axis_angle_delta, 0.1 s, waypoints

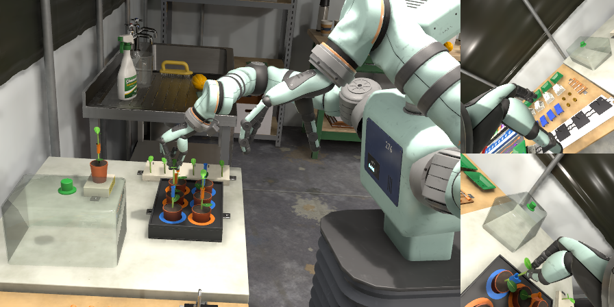R 541 -180 174, 0 0 -100, 98 -19 0, 0, tips 12 30 105, 14 43 106, 6 37 60. L 409 304 433, 0 0 -100, -100 0 0, 81, tips 13 10 103, 18 -89 104, 3 -90 105. Base. Camera 584 955 704, -14 -91 -40, -99 13 7

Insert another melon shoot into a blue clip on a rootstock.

right position: 0.1 -0.2 -1.0; rotation: 0.92 -0.24 0.31 0.2; gripper: 0.0; thumb: 0.0 0.3 -0.1; index: 0.0 -0.3 -0.1; middle: 0.0 0.0 0.1
left position: 0.0 0.0 0.0; rotation: 0.16 -0.85 0.50 0.2
base: 0.0 0.1 0.0
